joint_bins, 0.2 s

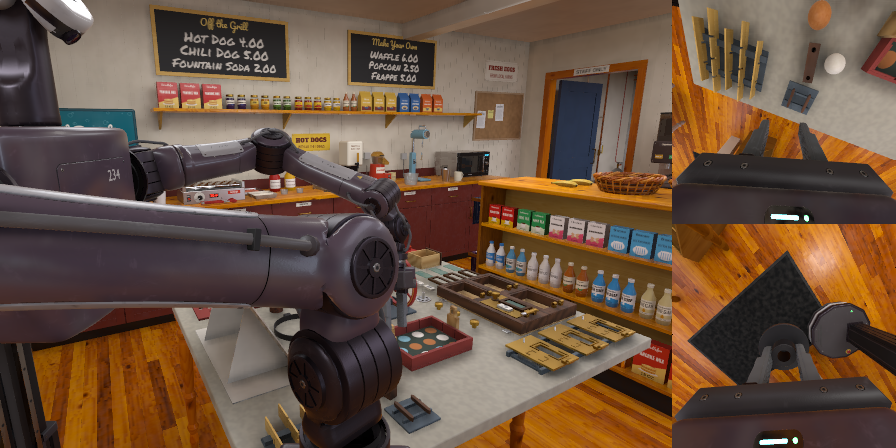R joints 111 56 -120 101 -75 9 -135, 464 -307 247, 0 0 -100, -100 3 0, 33. L joints 101 39 -124 70 -56 31 80, 577 258 208, 3 -30 -95, 73 66 -19, 42. Torso joints 856. Base. Camera 462 -581 621, -1 98 -22, 100 1 -1

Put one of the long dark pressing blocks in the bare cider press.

128 128 128 128 128 128 128 0 118 106 124 111 107 103 124 97 128 128 128 128
